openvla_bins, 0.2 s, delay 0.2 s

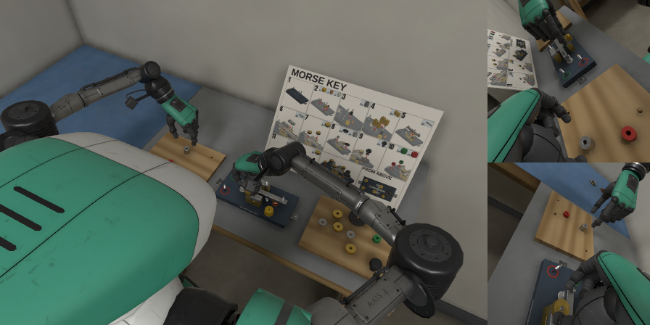R 7 66 949, -2 65 76, -73 -53 43, 20, tips 15 23 124, 15 71 125, 6 43 74, -10 40 66, -21 39 60. L -181 -73 1067, -1 65 76, -88 -37 30, 32, tips 15 -15 124, 15 -79 126, 6 -44 74, -10 -40 66, -21 -39 59. Base. Camera 849, 1 -64 -77

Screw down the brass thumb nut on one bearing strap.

128 128 128 128 128 128 29 128 129 128 128 126 128 128 128 128 128 128 128 128 128 128 128 128 128 128 128 128 86 128 128 128 128 128 128 128 128 128 128 128 128 128 128 128 128 128 128
